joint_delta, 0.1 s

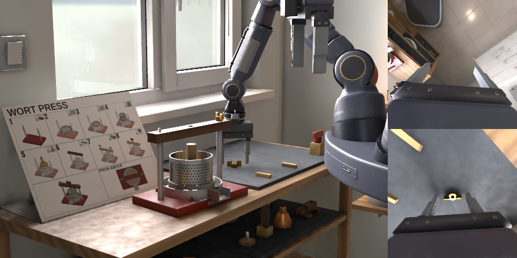R joints 29 37 -12 109 -21 24 75, 358 -425 36, 0 0 -100, 100 -7 -1, 66. L joints 13 6 -5 79 -18 88 -18, 393 422 406, 0 0 -100, 0 100 0, 110. Torso joints 575. Base. Camera 708 1430 490, -12 -98 -18, -99 12 -1

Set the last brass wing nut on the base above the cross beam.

R502512498498500487501500 B500500500
